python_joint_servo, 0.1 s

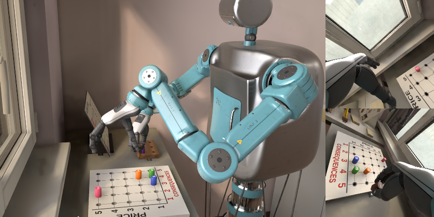R joints 21 53 -34 129 46 -64 10, 393 -191 105, -1 -1 -100, 74 67 -1, 16, tips 15 31 124, 24 61 125, 6 61 125. L joints 57 14 -39 110 20 -110 45, 529 99 259, 0 0 -100, -100 0 0, 96, tips 15 12 123, 21 -106 124, 4 -106 125. Torso joints 305. Base. Camera 646 929 639, -28 -91 -30, -96 28 4
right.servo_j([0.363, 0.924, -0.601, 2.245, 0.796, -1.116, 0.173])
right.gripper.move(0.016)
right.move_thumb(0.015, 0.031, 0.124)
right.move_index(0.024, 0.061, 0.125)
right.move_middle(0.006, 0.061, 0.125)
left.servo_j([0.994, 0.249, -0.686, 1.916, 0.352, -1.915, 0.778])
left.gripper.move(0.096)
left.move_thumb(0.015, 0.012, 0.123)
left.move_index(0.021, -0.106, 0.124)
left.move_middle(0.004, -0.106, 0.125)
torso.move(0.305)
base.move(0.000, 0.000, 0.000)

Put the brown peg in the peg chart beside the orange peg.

right.servo_j([0.400, 0.803, -0.670, 2.166, 0.709, -1.131, 0.167])
right.gripper.move(0.000)
right.move_thumb(0.016, 0.038, 0.122)
right.move_index(0.023, 0.058, 0.124)
right.move_middle(0.006, 0.058, 0.124)
left.servo_j([0.994, 0.248, -0.686, 1.917, 0.351, -1.916, 0.779])
